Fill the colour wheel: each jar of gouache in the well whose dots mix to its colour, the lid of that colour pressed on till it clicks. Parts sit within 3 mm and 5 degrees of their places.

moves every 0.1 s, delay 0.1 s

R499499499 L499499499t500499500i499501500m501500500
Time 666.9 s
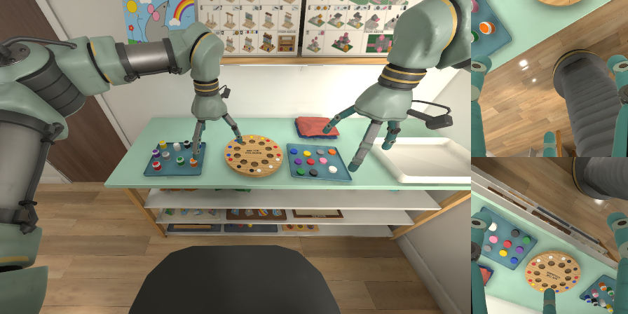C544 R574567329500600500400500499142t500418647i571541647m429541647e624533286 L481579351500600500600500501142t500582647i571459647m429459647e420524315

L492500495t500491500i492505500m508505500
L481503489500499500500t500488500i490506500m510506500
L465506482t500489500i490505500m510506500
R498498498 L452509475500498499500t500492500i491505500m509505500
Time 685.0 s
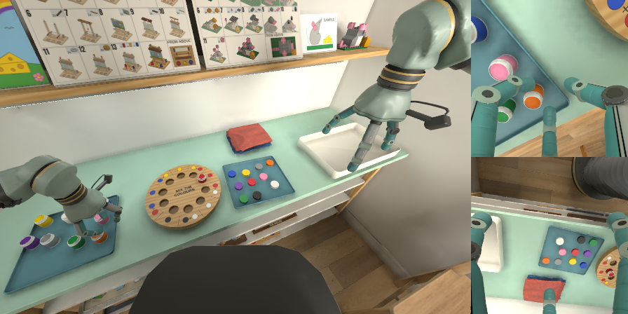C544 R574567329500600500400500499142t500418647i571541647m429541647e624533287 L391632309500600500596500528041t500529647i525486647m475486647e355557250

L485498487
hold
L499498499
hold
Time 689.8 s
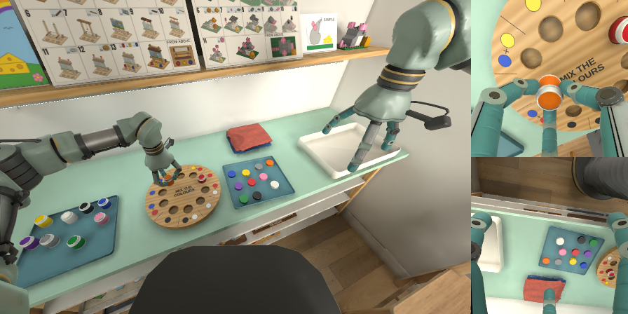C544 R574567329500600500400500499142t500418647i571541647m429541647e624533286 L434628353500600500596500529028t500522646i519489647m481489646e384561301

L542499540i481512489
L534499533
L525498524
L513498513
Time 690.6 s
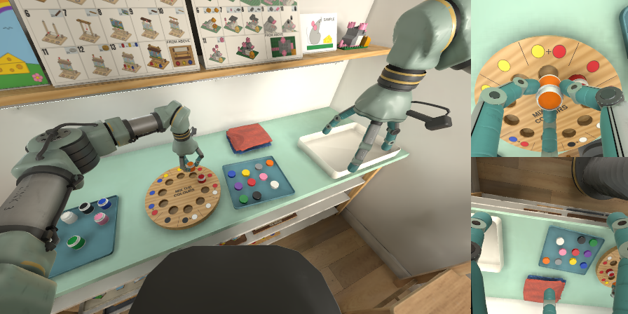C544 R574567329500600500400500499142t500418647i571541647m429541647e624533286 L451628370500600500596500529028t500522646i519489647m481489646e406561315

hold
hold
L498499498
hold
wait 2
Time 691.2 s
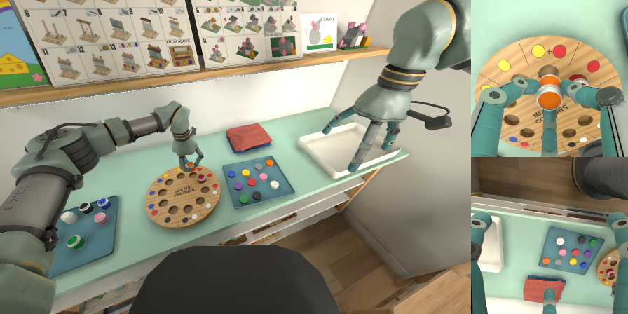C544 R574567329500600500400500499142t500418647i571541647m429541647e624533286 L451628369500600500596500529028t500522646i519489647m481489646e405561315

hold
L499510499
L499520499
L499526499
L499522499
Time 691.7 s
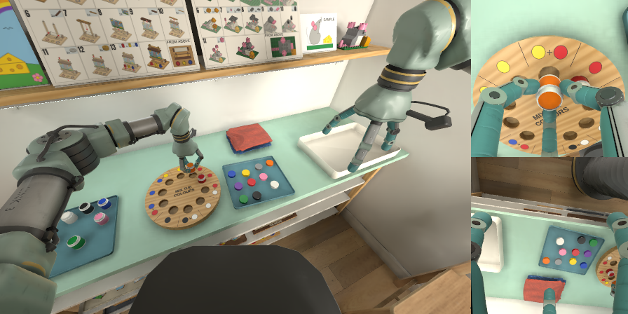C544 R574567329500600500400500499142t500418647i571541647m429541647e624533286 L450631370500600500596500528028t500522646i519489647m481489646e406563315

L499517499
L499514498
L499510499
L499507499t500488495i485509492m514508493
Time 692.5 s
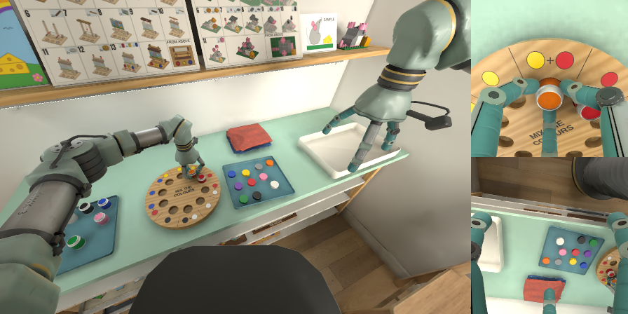C544 R574567329500600500400500499142t500418647i571541647m429541647e624533286 L450640370500600500596500529030t500523647i520489647m480489647e407568315

Lt500504500i503498500m497498500
Lt500508500i507496500m493496500
Lt500506500i508495500
Li508495500m496497500
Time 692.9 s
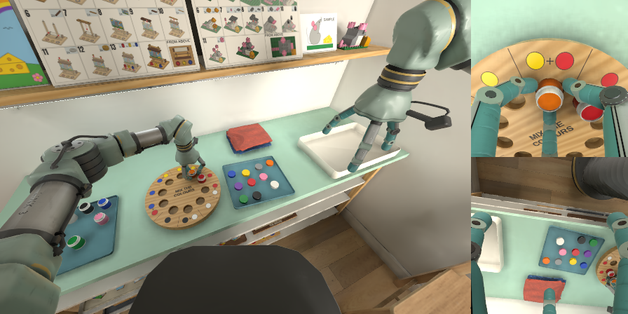C544 R574567329500600500400500499142t500418647i571541647m429541647e624533286 L450641370500600500596500529038t500528647i523487647m477487647e407568315

hold
L499496499i500499500
L499482499i498501500
L497468498
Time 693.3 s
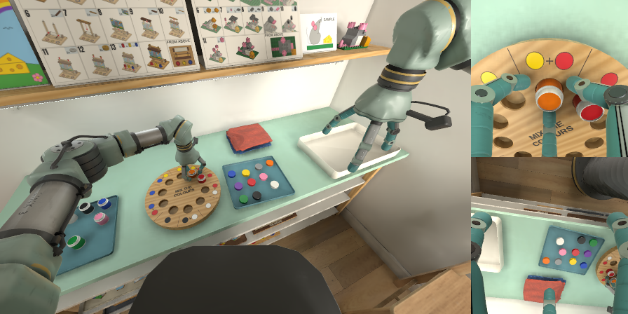C544 R574567329500600500400500499142t500418647i571541647m429541647e624533286 L450640370500600500596500529049t500532647i530482647m473484647e407568315

L488469494
L475482488500499500500
L459495481499497500500
L447499477500496500500t500497500i497502500m502502500
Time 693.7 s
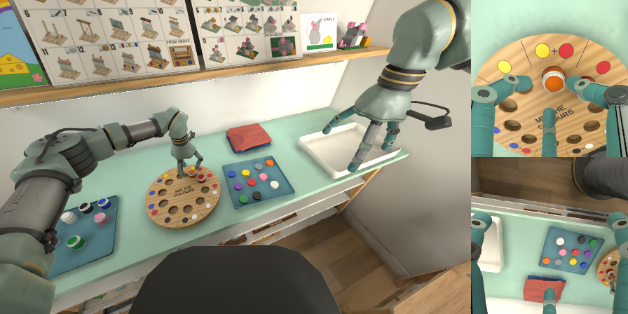C544 R574567329500600500400500499142t500418647i571541647m429541647e624533286 L447632368500600500596500529048t500532647i528484647m473484647e402563313

L440499474500496500500t500495498i494503498m506503498
L439499472500496500500t500498500i497502500m502501500e455502466
L439499472499496500500t500495499i493504498m507504498
L440499473499496500500t500502501i501500501m499500501
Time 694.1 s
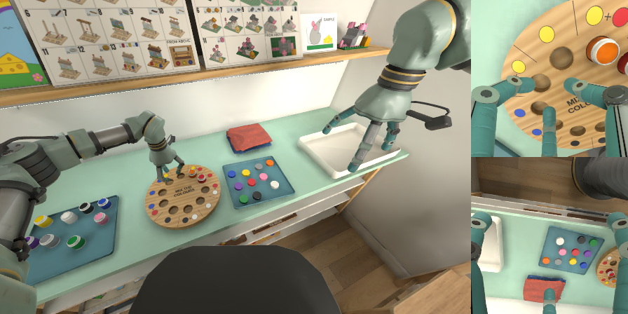C544 R574567329500600500400500499142t500418647i571541647m429541647e624533286 L428632360500600501594500533040t500528646i524486646m476486646e387562303

L439499473500496500500t500501501
L440499473500497500500m497498501
L439499473500496500500
L440499473500496500500
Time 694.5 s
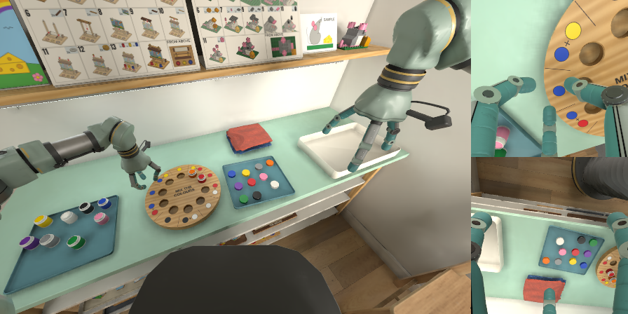C544 R574567329500600500400500499142t500418647i571541647m429541647e624533286 L407632351500600500593500538040t500529647i524486647m476486646e373562290

L439499473500496500500
L440499473500496500500
L440498473500496501500
L440498473500496501500
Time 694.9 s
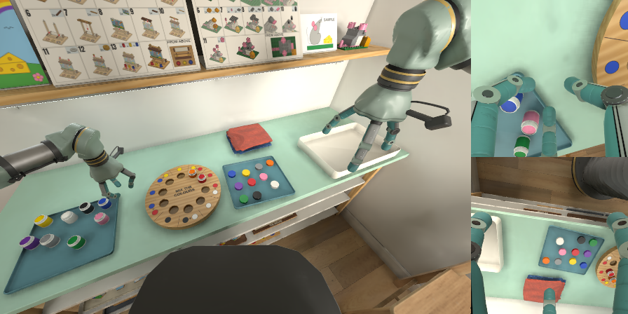C544 R574567329500600500400500499142t500418647i571541647m429541647e624533286 L386632342500600500591500542041t500529647i525486647m475485647e364560276

L440498473500496501500
L440499473500496500500
L440499473500496500500
L440498473500496500500
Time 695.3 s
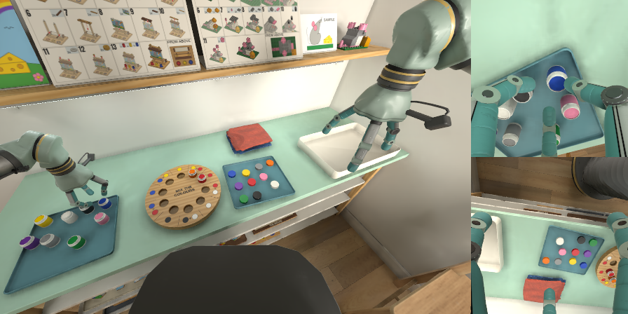C544 R574567329500600500400500499142t500418647i571541647m429541647e624533286 L365632334500600500589500546041t500529647i525486647m475485647e359559264

L440498473500496500500
L441498473500496500500
L443499474500497501500
L446498476500497501500
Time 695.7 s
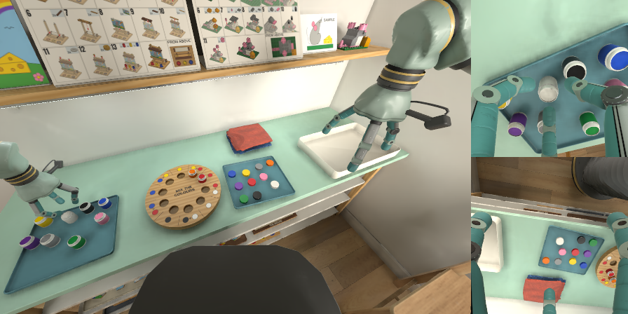C544 R574567329500600500400500499142t500418647i571541647m429541647e624533287 L344632325501600500586499550041t500529647i525486647m475485647e356558256

L456498480500497501500
L468498485
L483498491
L493498496
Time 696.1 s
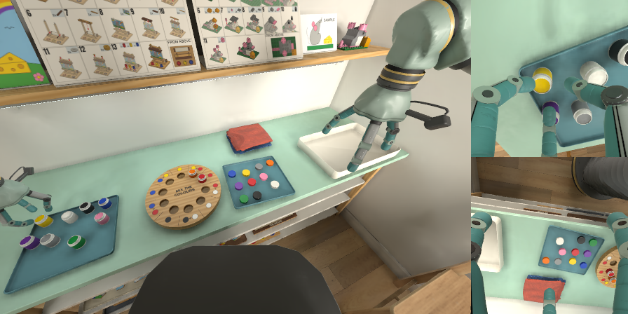C544 R574567329500600500400500499142t500418647i571541647m429541647e625533287 L327632318500600500585500553041t500529647i525486647m475485647e356558254

hold
hold
hold
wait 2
L502498499
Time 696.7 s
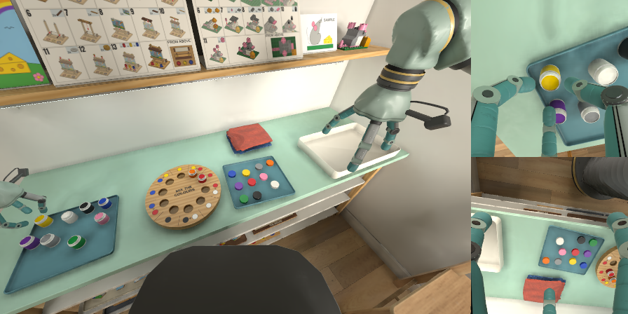C544 R574567329500600500400500499142t500418647i571541647m429541647e625533287 L325632317500600500584500554041t500529647i525486647m475485647e356559254

L503498499
hold
hold
hold
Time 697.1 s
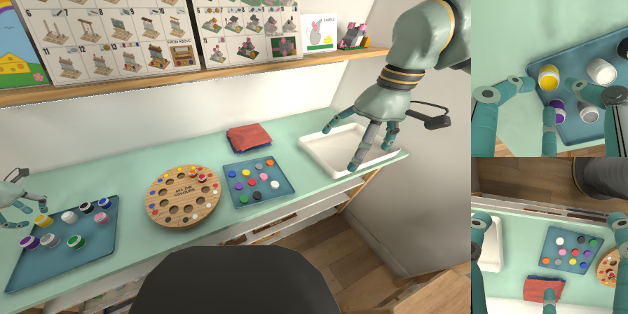C544 R574567329500600500400500499142t500418647i571541647m429541647e625533287 L326632317500600500585500553041t500529647i525486647m475485647e356559254

L500509500
L500519500
L500525500
L501522499
L501515499
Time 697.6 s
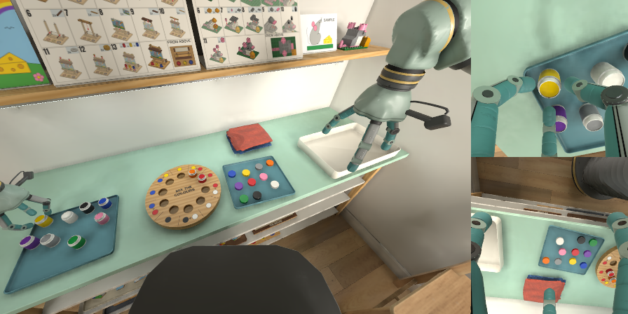C544 R574567329500600500400500499142t500418647i571541647m429541647e624533287 L325637317500600500584500554041t500529647i525486647m475485647e356560256

L501508499
L501502499
hold
hold
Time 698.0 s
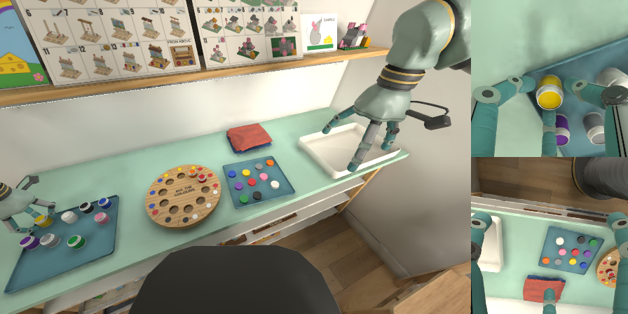C544 R574567329500600500400500499142t500418647i571541647m429541647e625533287 L325642317500600500584500554041t500529647i525486647m475485647e357562257

Lt500495500i496502500m503502500
Lt500494500i495502500m504503500
Lt500494500i495502500
Lt500494500i495503500m504503500
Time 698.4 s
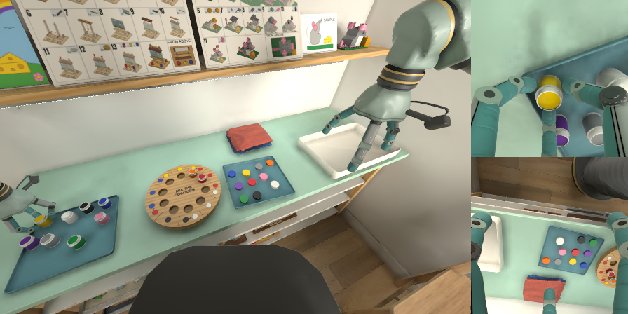C544 R574567329500600500400500499142t500418647i571541647m429541647e625533287 L326642317500600500585500553036t500525647i522487647m477487647e357562257

Li495503500m504502500
Lt500496498i495503498m505503498
Lt500490495i488508493m513507494
Lt500484492i481512488m520511489
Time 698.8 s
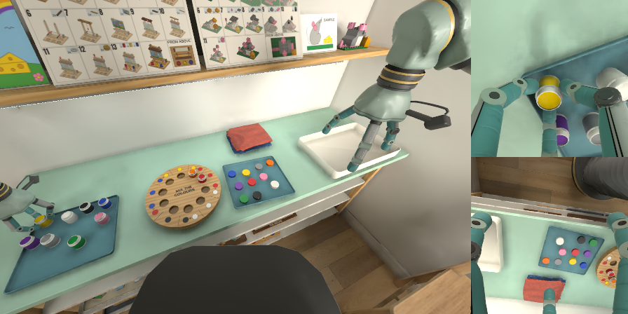C544 R574567329500600500400500499142t500418647i571541647m429541647e624533287 L325642317500600500584500553030t500522647i520488647m479488647e357562257

L501497499t500483492i480512488m520512489
L504486501i480511489
L510473503
L525463510500499500500m520511489
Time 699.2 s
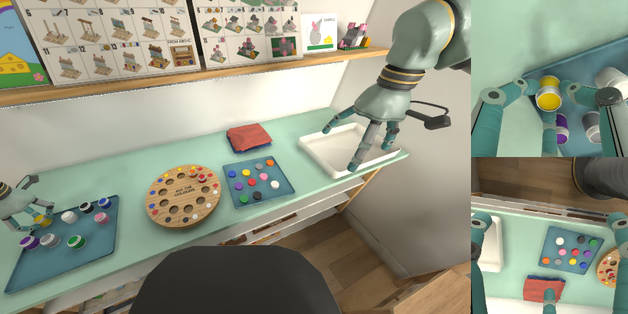C544 R574567329500600500400500499142t500418647i571541647m429541647e625533287 L326640317500600500585500553028t500521646i519489646m480489646e357562256

L540463517500498500500
L554471524
L559481527500498500500
L562490528500498500500
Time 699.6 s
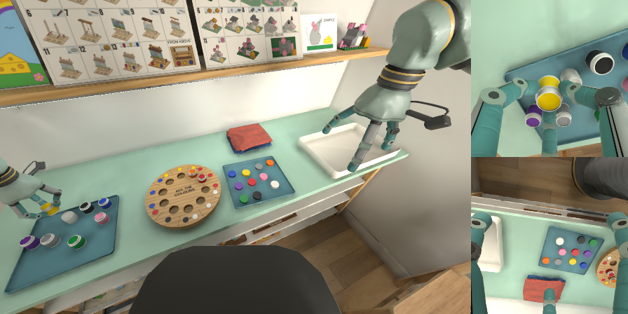C544 R574567329500600500400500499142t500418647i571541647m429541647e625533287 L339629324500600500584500555028t500521646i519489646m480489646e356558255

L563495529500498500500e508500528
L563497528500498499500e510501531
L564498528500498499500e512500534
L563499527500497499500
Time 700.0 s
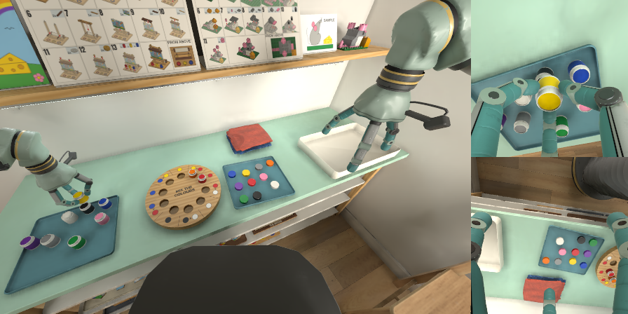C544 R574567329500600500400500499142t500418647i571541647m429541647e624534287 L361628334500600500582500557028t500521646i519489646m480489646e358558262

L564499528
L563498528500498500500
L563498528500498500500
L563498528500498500500
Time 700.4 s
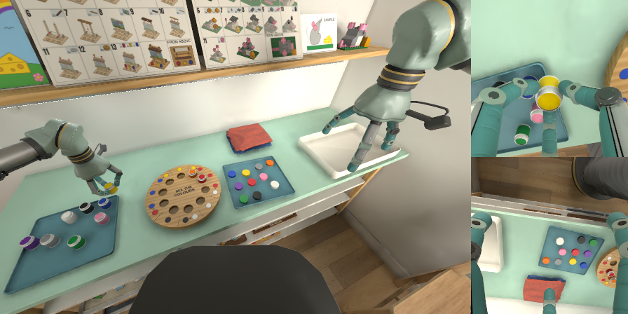C544 R574567329500600500400500499142t500418647i571541647m429541647e624533286 L383628344500600500581500559028t500521646i519489646m480489646e363559274

L563498528500498500500
L563498528500498500500
L562498528501497500500
L562499528
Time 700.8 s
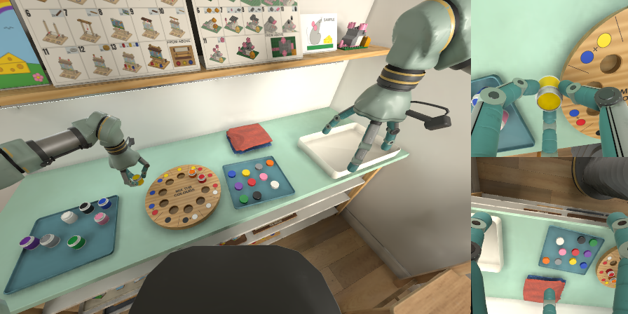C544 R574567329500600500400500499142t500418647i571541647m429541647e624533286 L404628353500600499579501561028t500521646i519489646m480489646e372560289

L562499528501498499500
L561499527500498499500
L557498525500498500500
L548498520500498500500t500485493i480510490
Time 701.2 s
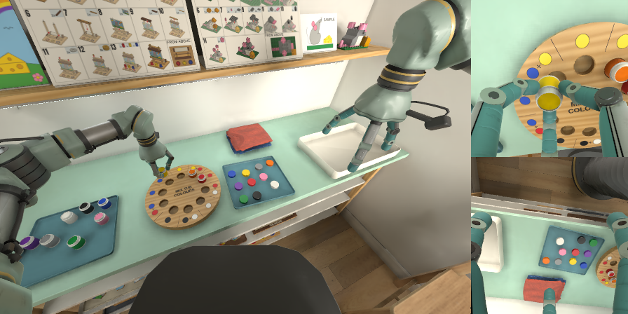C544 R574567329500600500400500499142t500418647i571541647m429541647e624533286 L426628363500600500577500564028t500521646i519489646m480489646e386562302

L535498515
L519499508
L508498503
hold
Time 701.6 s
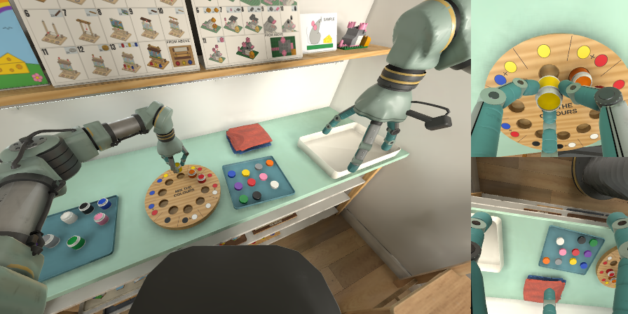C544 R574567329500600500400500499142t500418647i571541647m429541647e624533286 L437628369500600500576500565028t500521646i519489646m480489646e397562310

hold
hold
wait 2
L498499498
hold
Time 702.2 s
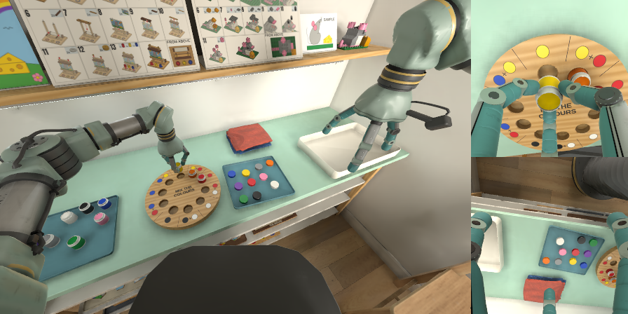C544 R574567329500600500400500499142t500418647i571541647m429541647e624533286 L437627369500600500576500565028t500521646i519489646m480489646e397562311

hold
L499499499
L499499499
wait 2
L499510499
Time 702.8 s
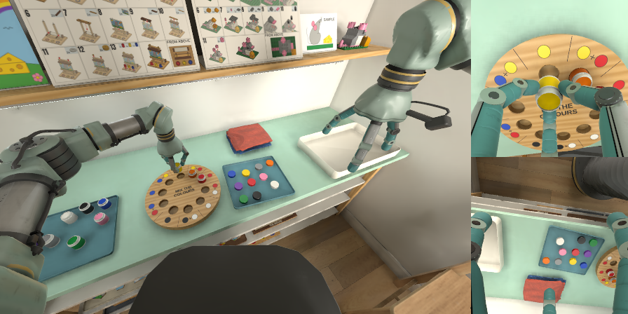C544 R574567329500600500400500499142t500418647i571541647m429541647e624533286 L437628369500600500576500565028t500521646i519489646m480489646e397562310

L499520500
L499527500
L500523500
L500517499
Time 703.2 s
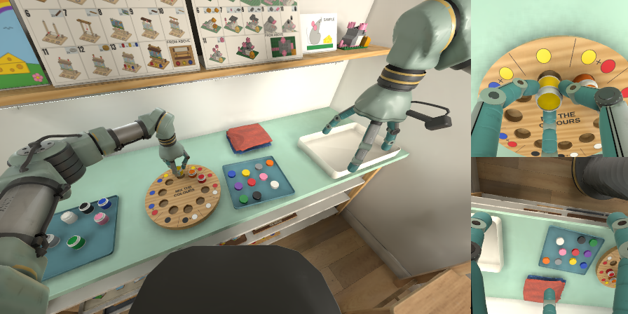C544 R574567329500600500400500499142t500418647i571541647m429541647e624533286 L437634369500600500576500565028t500521646i519489646m480489646e398565310

L500513498
L500510498
L499508498t500489495i485507493m516508492
Lt500496499i495503498m506503498
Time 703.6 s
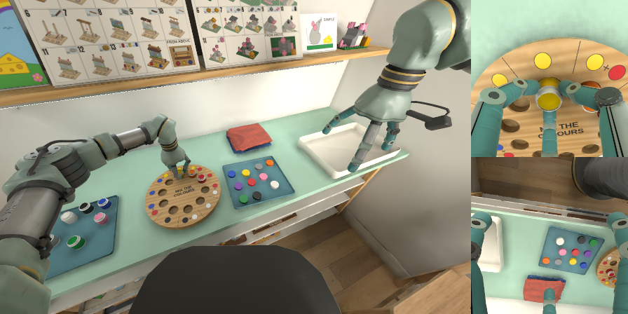C544 R574567329500600500400500499142t500418647i571541647m429541647e624533286 L437640369500600500576500565028t500521646i519489646m480489646e398569310

Lt500501500i501500500m499500500
L499500499t500502500i502499500m498499500
Lt500503500i502498500m497498500
Lt500504500i503498500m497498500
L500499499t500509500i506496500m494496500
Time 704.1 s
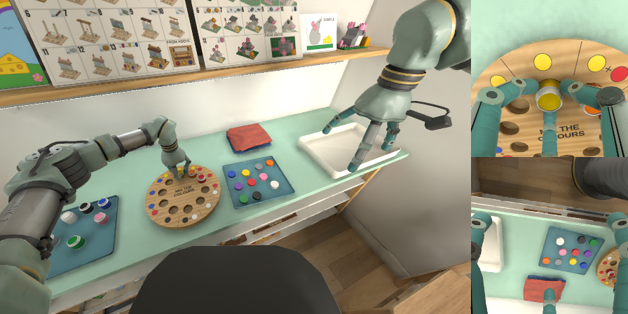C544 R574567329500600500400500499142t500418647i571541647m429541647e624533286 L437640369500600500576500565033t500524647i521488646m477487646e399570310

Li506497500m496497500
Lm497498500
Lt500501500
L500496499
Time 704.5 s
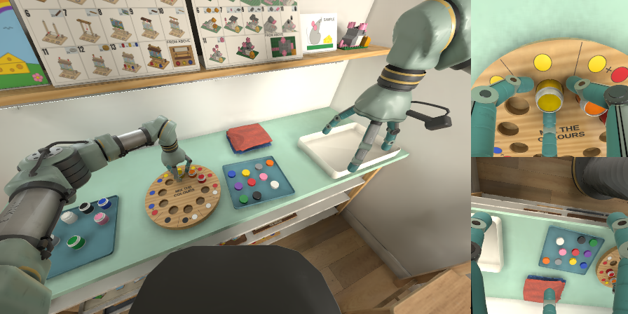C544 R574567329500600500400500499142t500418647i571541647m429541647e624533286 L437641369500600500576500565047t500532647i527484646m473484646e399570310

L500482499
L498468497
L491469490500502500500
L482482480500504500500
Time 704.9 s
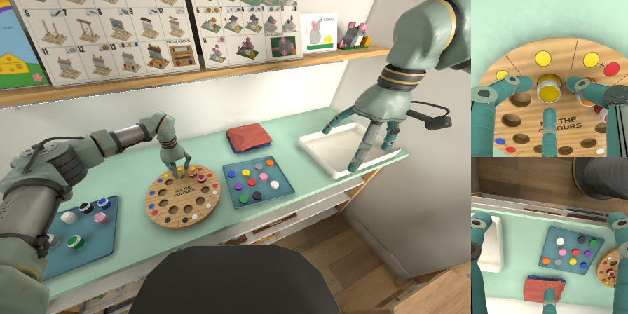C544 R574567329500600500400500499142t500418647i571541647m429541647e624533286 L437634369500600500576500565047t500532647i527484646m472484646e398567310

L469495468500508500500
L461498460500510500500t500497500i498502500m502501500
L455499455500511500500t500495499i495503499m505503499
L454499453500512500500t500498500i498501500m502501500
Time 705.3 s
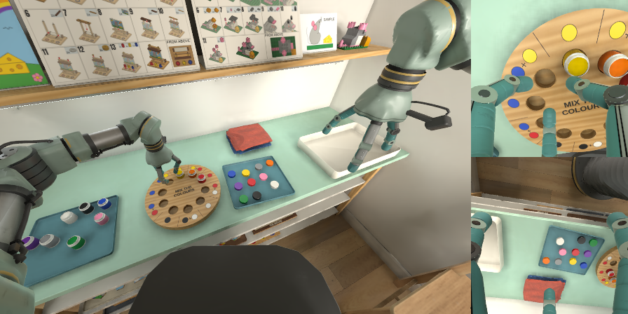C544 R574567329500600500400500499142t500418647i571541647m429541647e624533286 L426632358500600500582500557045t500530647i527485646m473484646e387564303

L454499453500512500500t500495498i493504498m507504498
L455499453499512500500t500501501i501500501m499500501
L456499453499511500500
L456499453499511500500t500502501
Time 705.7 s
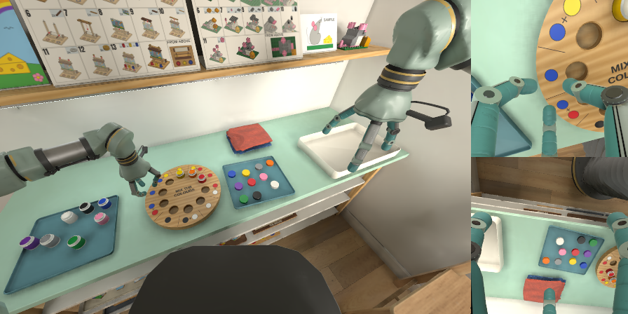C544 R574567329500600500400500499142t500418647i571541647m429541647e624533286 L410632343500600500589500545037t500528646i523487646m477487646e371562287

L455499453500512500500m499499500
L455499453500512500500
L455499453500512500500
L455498454499512500500
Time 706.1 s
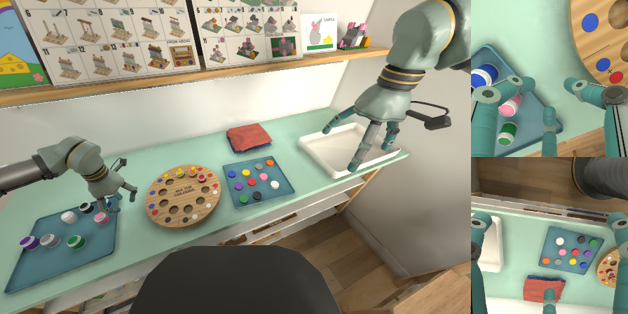C544 R574567329500600500400500499142t500418647i571541647m429541647e624533286 L395632327500600501595500532041t500529647i525486647m475486647e361560269

L455498454499512500500
L456498454500511500500
L457499455500511500500
L460499457500510501500
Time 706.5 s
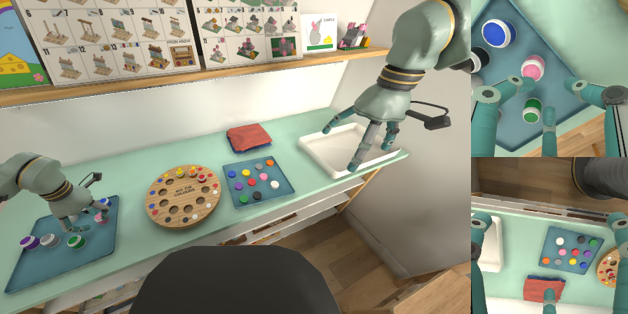C544 R574567329500600500400500499142t500418647i571541647m429541647e624533287 L379632311500600500598500518041t500529647i525486647m475486647e354557249

L467499466500509501500
L476499474500506501500
L487499486500504500500
hold
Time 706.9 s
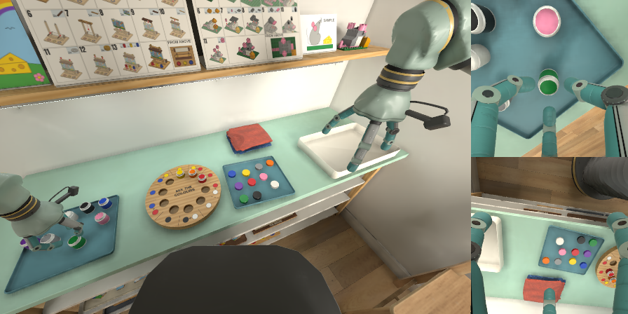C544 R574567329500600500400500499142t500418647i571541647m429541647e624533287 L368632300500600501600500508041t500529647i525486647m475486647e353555234

hold
L501498499
hold
L501500499
L501509499
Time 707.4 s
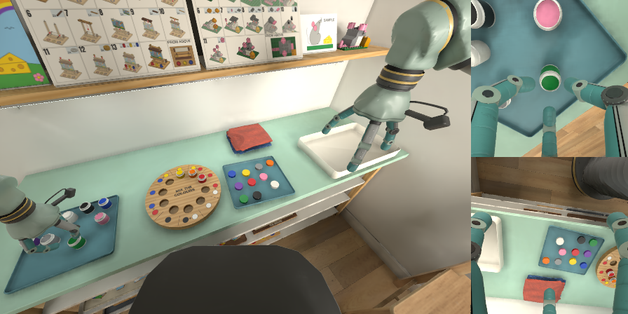C544 R574567329500600500400500499142t500418647i571541647m429541647e624533287 L367632299500600500600500507041t500529647i525486647m475486647e353555232

L501519499
L501524499
L501522499
L501515499500500500500
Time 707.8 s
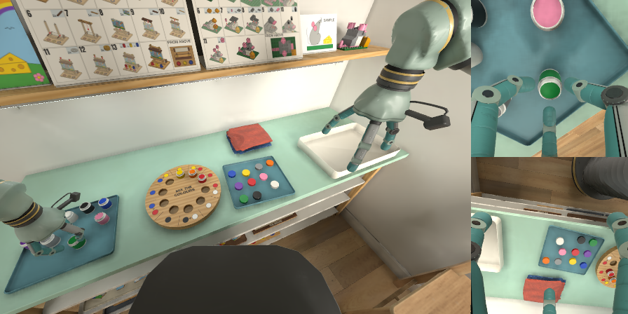C544 R574567329500600500400500499142t500418647i571541647m429541647e624533287 L367638299500600500600500507041t500529647i525486647m475486647e353555234

L501508499
L500503499
hold
hold
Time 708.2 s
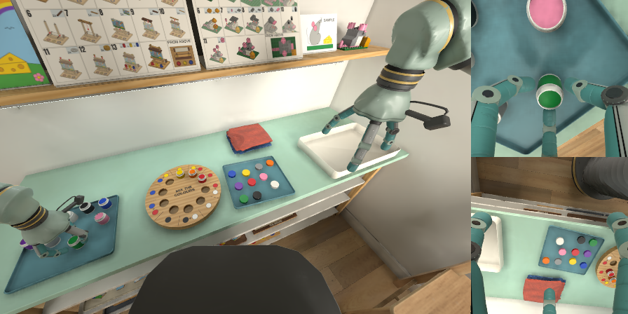C544 R574567329500600500400500499142t500418647i571541647m429541647e624533287 L367642299500600500600500508041t500529647i525486647m475486647e353556235

Lt500496500i496502500m503502500
Lt500495500i495503500m504502500
Lt500495500i495503500m504502500
Lt500495500i495503500m504502500
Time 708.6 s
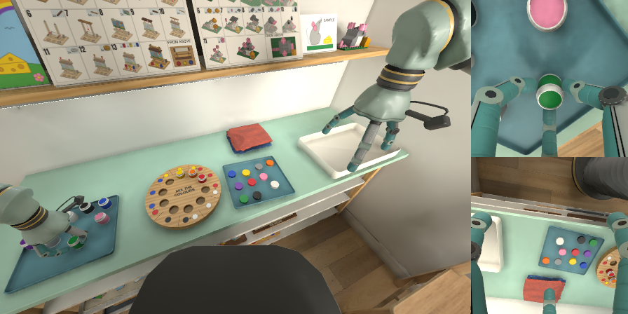C544 R574567329500600500400500499142t500418647i571541647m429541647e624533287 L367642299500600500600500508034t500525647i522488647m478487647e353556235

Lt500495500i495502500m504503500
Lt500500499i499500499m504503500
Lt500496498i494504497m505503498
Lt500489495i486509492m512507493
L501497499t500487495i484510492m514508492
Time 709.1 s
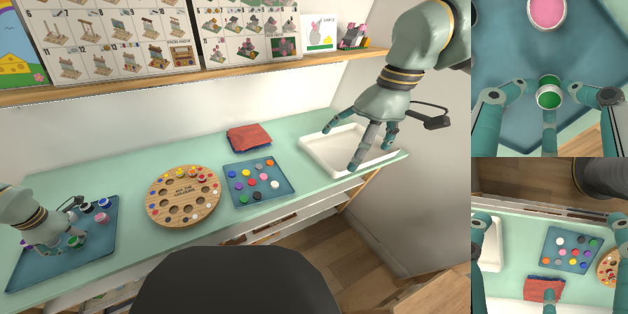C544 R574567329500600500400500499142t500418647i571541647m429541647e624533287 L367642299500600500600500508030t500524647i520488647m480489647e353556235

L503486502
L508474506m513507494
L518465518
L530464529
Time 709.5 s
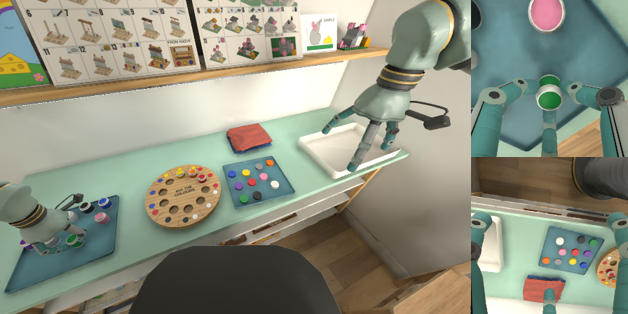C544 R574567329500600500400500499142t500418647i571541647m429541647e624533287 L368639300500600500600500508028t500523646i519489646m481489646e353556235

L540472540
L544481545t500486494i483510491m515508492
L547490547t500485493i481511490m517510491
L547495547t500486495i483510492m515508493e516505564
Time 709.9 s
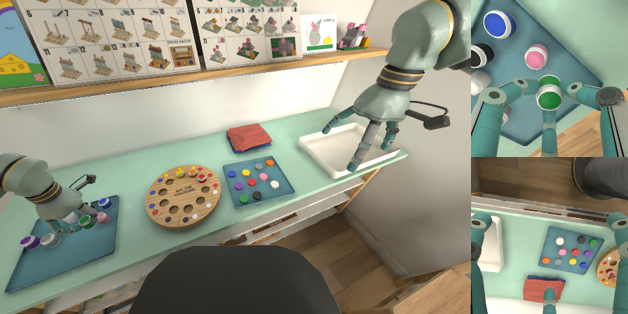C544 R574567329500600500400500499142t500418647i571541647m429541647e624533287 L380629312500600500600500507028t500522646i519489646m481489646e354557247

L547497547t500488495i485509493m513507494
L547498547
L547498547m513508494
L548499547i485510493
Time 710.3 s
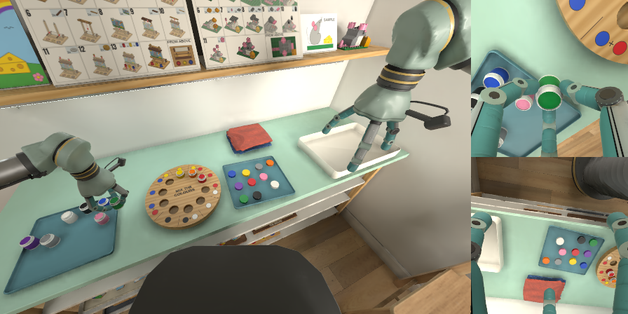C544 R574567329500600500400500499142t500418647i571541647m429541647e624533287 L396628328500600500600500508028t500522646i519489647m481489646e360558268

L547499547
L547498547
L545498546
L543498543
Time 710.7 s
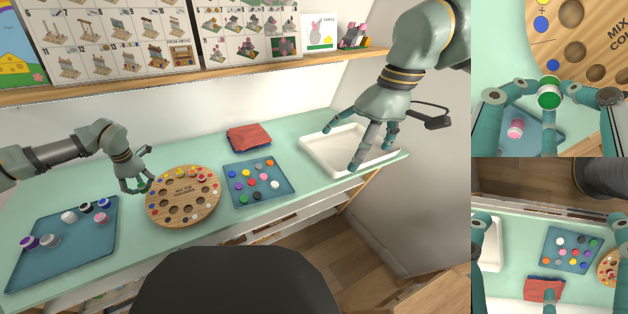C544 R574567329500600500400500499142t500418647i571541647m429541647e624533286 L412628345500600499600500508028t500522646i519489647m481489646e372560288

L535499535
L526498525i485510492
L514498513
L506498505
